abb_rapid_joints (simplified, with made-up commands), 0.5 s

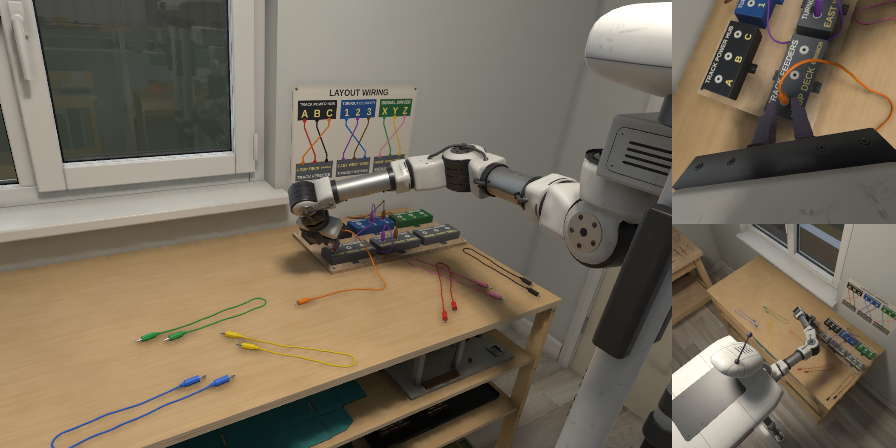R joints 13 89 -106 78 -121 98 -53, 852 121 72, 33 -56 -76, -86 -51 0, 21. Torso joints 681. Base. Camera -75 671 616, 78 -47 -41, -49 -87 7
MoveAbsJ [13.4,88.5,-106.5,78.1,-121.1,97.8,-53.2], v10, fine, tool0;
g_MoveTo 20.7;
Set_torso [681.1];
Set_base [0.0,0.0,0.0];

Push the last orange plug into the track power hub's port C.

MoveAbsJ [14.2,90.5,-96.4,78.6,-110.0,100.7,-53.2], v150, fine, tool0;
